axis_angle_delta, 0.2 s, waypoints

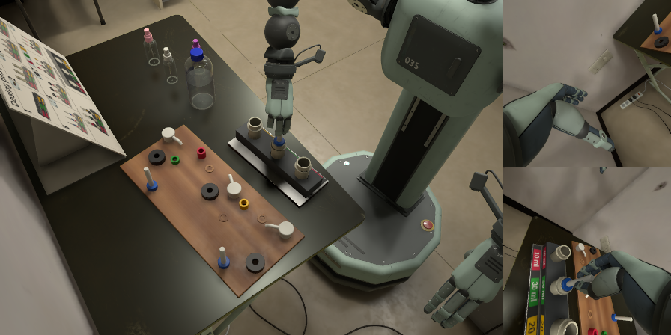R 399 -155 140, 1 -2 -100, 71 70 0, 3, tips 13 31 105, 20 46 106, 6 47 105, -8 35 51. L 486 281 216, 0 0 -100, -100 0 0, 81, tips 13 10 103, 18 -89 104, 3 -89 105, -11 -90 102. Base. Camera 845 209 827, -39 -40 -83, -73 69 1

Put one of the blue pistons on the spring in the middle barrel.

right position: 0.1 0.0 -1.4; gripper: 0.0; thumb: 0.1 1.0 -0.4; index: -0.1 -0.5 -0.1; middle: -0.1 -0.6 -0.2; ring: 0.0 0.1 -0.2
left position: 0.0 0.0 0.0
base: 0.0 0.0 0.0
